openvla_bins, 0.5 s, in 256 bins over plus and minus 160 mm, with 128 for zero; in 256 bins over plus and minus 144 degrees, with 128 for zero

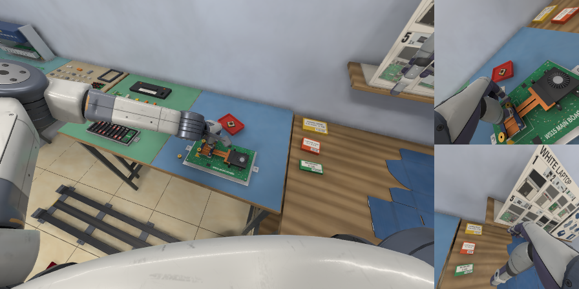R 416 -146 351, 0 59 81, 73 -55 40, 96, tips 15 -12 123, 21 106 124, 4 106 125, -13 107 122, -28 104 102. L -13 -3 627, -1 58 81, -46 72 -52, 2, tips 15 -35 124, 15 -60 126, 7 -44 65, -10 -41 57, -21 -41 52. Base. Head -5 54. Camera 564, 0 -59 -81

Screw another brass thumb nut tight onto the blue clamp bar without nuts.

128 128 128 128 128 128 255 128 128 128 128 128 128 128 128 128 128 128 128 128 128 128 128 128 128 128 144 150 0 128 128 128 128 128 128 128 127 128 128 127 128 128 127 127 128 128 128 128 128
